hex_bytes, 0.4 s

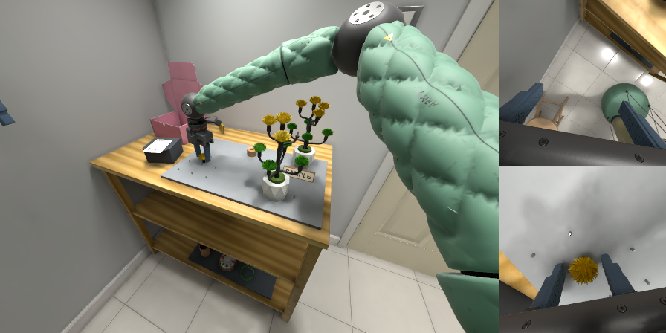R -195 378 613, 0 100 0, 76 0 -65, 52. L -619 137 381, 0 100 0, 100 0 -1, 110. Base. Head 1 35. Camera 420, 0 57 82, 100 -1 0

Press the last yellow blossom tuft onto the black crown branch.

8008008007F77F77FFD09800800800800800800000800800800800800
